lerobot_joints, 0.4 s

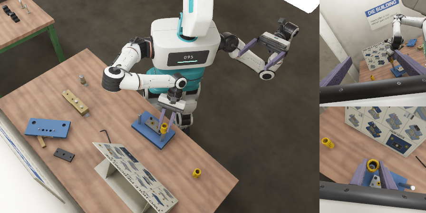R joints 112 28 -106 131 -103 95 131, 410 -149 180, 46 -27 -85, -51 -86 0, 34. L joints 29 52 52 130 -53 92 -8, 282 251 491, 51 -85 -15, -85 -47 -22, 128. Torso joints 404. Base. Camera 964 -344 1283, -52 15 -84, 16 98 7
{"right_j1.pos": 111.7, "right_j2.pos": 28.0, "right_j3.pos": -105.7, "right_j4.pos": 130.6, "right_j5.pos": -102.9, "right_j6.pos": 94.7, "right_j7.pos": 131.2, "right_grip.pos": 27, "left_j1.pos": 29.3, "left_j2.pos": 52.4, "left_j3.pos": 51.7, "left_j4.pos": 130.4, "left_j5.pos": -52.9, "left_j6.pos": 91.6, "left_j7.pos": -7.8, "left_grip.pos": 100, "t1.pos": 404.3, "forward.pos": 0.0, "left.pos": 0.0, "turn_left.pos": 0.0}

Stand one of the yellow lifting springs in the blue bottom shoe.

{"right_j1.pos": 109.4, "right_j2.pos": 27.5, "right_j3.pos": -107.6, "right_j4.pos": 130.5, "right_j5.pos": -106.1, "right_j6.pos": 93.9, "right_j7.pos": 132.4, "right_grip.pos": 0, "left_j1.pos": 29.3, "left_j2.pos": 52.4, "left_j3.pos": 51.7, "left_j4.pos": 130.4, "left_j5.pos": -52.9, "left_j6.pos": 91.7, "left_j7.pos": -7.8, "left_grip.pos": 100, "t1.pos": 404.4, "forward.pos": 0.0, "left.pos": 0.0, "turn_left.pos": 0.0}
